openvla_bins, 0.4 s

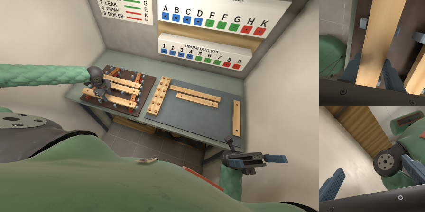R 304 166 382, -10 -37 -92, -99 13 6, 110. L -348 -61 864, 0 52 85, 32 -81 50, 41. Base. Camera 1631, 0 -52 -85

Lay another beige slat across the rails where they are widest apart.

128 128 128 128 128 128 255 127 133 136 127 128 128 73 128 128 128
